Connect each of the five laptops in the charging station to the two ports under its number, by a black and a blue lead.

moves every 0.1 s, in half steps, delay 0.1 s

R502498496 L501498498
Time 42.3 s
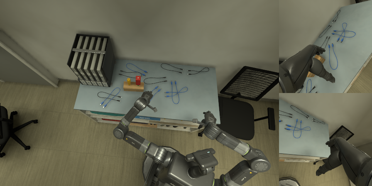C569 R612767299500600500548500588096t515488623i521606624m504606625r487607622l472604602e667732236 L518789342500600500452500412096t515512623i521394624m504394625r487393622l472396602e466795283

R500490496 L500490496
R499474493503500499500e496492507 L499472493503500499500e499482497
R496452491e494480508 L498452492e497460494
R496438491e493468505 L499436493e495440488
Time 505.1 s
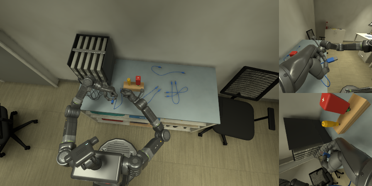C569 R457793362406486531506583556001t519535605i518557609m506545563r490543556l478542551e544809275 L454764333538560430407522469000t518464606i519449607m507455562r490457556l478458551e371788316

R462618457458514498500 L487520516444456515500e448528483
R473594458468512492500 L480520525452452522500
R483570468477510492500 L474520532455450528500
R491536484487506495500i501495497 L472518535458450532500
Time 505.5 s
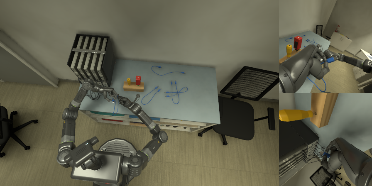C569 R452811356409495540510593536001t519535605i518557609m506545563r490543556l478542551e541816272 L453767336552543426418499443000t518464606i519449607m507455562r490457556l478458551e360791313

L470518539459450535500
R499500497 L470518539461450536500
L472516540462450537500
L473516538462450537500
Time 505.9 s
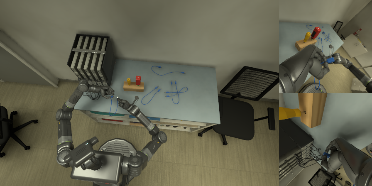C569 R451814355409498542512594532001t520535605i518557608m506545563r490543556l478542551e541816271 L448771344566537435445465424000t518464606i519449607m507455562r490457556l478458551e352786311

L471516537462450537500
L469518538462448537500
L469516538462448537500
L469518538464448537500
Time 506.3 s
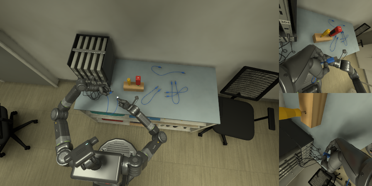C569 R451814355409498542512594532001t520535605i518557608m506545563r490543556l478542551e541816271 L442775353577539449483436425000t518464606i519449607m507455562r490457556l478458551e349777312

L465520536467448537500
L460526533470446539500e504454505
L454528532477444540500
L446532530483442541500
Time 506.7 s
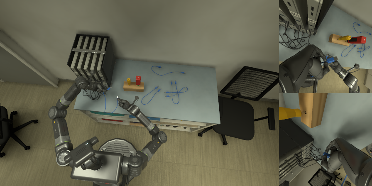C569 R451814355409498542512594532001t520535605i518557608m506545563r490543556l478542551e541816271 L436780361581550468525423442000t518464606i519449607m507455562r490457556l478458551e350769312

L438538528488442544500
L430546524499444545500
L423552520506446548500
L416560514517450550500
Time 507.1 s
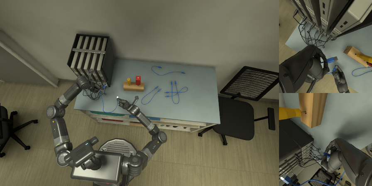C569 R451814355409498542512594532001t520535605i518557608m506545563r490543556l478542551e541816271 L423789367571570494564433463000t518464606i519449607m507455562r490457556l478458551e349765312

L412562507524454549500
L409566506530458550500e473504488
L410568504530460550500e481508490
L417570508529464547500e491514495
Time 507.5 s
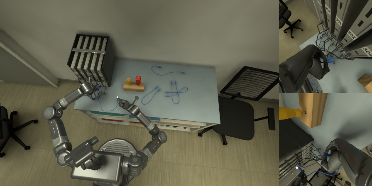C569 R451814355409498542512594532001t520535605i518557608m506545563r490543556l478542551e541816271 L405802371542587524590462478000t518464606i519449607m507455562r490457556l478458551e344766310

L430574512526468541500e502526501
L452580522519476528500e512532507
L472578531511486517500
L491570534
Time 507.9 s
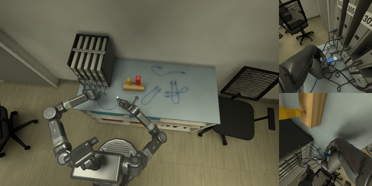C569 R451814355409498542512594532001t520535605i518557608m506545563r490543556l478542551e541816271 L391816375514589543599487493000t518464606i519449607m507455562r490457556l478458551e345771310

L500560534
L505540530
L503524524
L501508514
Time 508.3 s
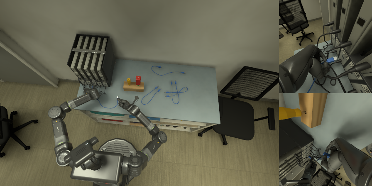C569 R451814355409498542512594532001t520535605i518557608m506545563r490543556l478542551e541816271 L391828382512589544599490494000t518464606i519449607m507455562r490457556l478458551e349776312

hold
hold
L499498497
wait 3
R496498498
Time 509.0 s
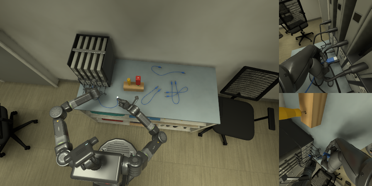C569 R451814355409498542512594532001t520535605i518557608m506545563r490543556l478542551e541816271 L391828383512589544599490494000t518464606i519449607m507455562r490457556l478458551e350776312

L498498499
hold
hold
hold
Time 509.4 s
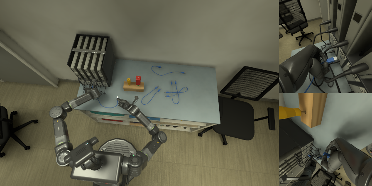C569 R450814355409498542512594532001t520535605i518557608m506545563r490543556l478542551e540816272 L391828383512589544599490494000t518464606i519449607m507455562r490457556l478458551e350776312

L501498503501500503500
Rt500504498 L501498507502500505500
L502498510501500507500
L502498513
L503496511
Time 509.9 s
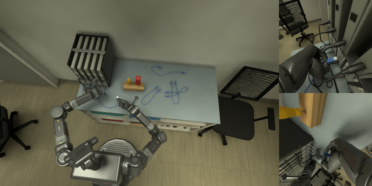C569 R450814355409498542512594532001t519535605i518557608m506545563r490543556l478542551e540816272 L391828385509589544600493494000t518464606i519449607m507455562r490457556l478458551e352776313

L502496510
L499496506
L501498507
L504496509
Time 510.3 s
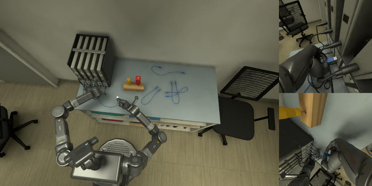C569 R450814355409498542512594532001t519535605i518557608m506545563r490543556l478542551e540816272 L391828386509589544600493494000t518464606i519449607m507455562r490457556l478458551e353776313

L505494512
R500498500 L503492511
hold
hold
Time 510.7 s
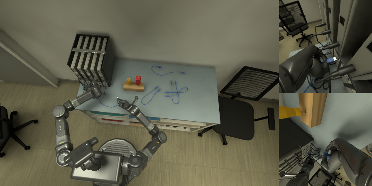C569 R450814355409498542512594532001t519535605i518557608m506545563r490543556l478542551e540816272 L391828388509589544600493494000t516464606i519449607m507455562r490457556l478458551e354776314

hold
hold
L504494505
L505492507
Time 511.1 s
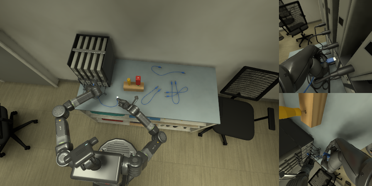C569 R450814355409498542512594532001t519535605i518557608m506545563r490543556l478542551e540816272 L391827388509589544600493494000t516464606i519449607m507455562r490457556l478458551e355776314

L505494507
L505496507
hold
L505496507
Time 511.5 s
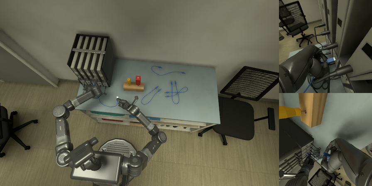C569 R450814355409498542512594532001t519535605i518557608m506545563r490543556l478542551e540816272 L392827388509589544600493494000t516463606i519449607m507455562r490457556l478458551e355776314

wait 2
L503496511
L504498514
L503498515
L503498515
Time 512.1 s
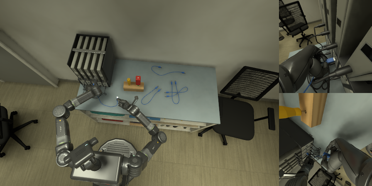C569 R450814355409498542512594532001t519535605i518557608m506545563r490543556l478542551e540816272 L391827388508589544600493494000t516463606i519448607m507455562r490457556l478458551e356776314

L505498516
L505500516
L504500514e507492504
L502500508
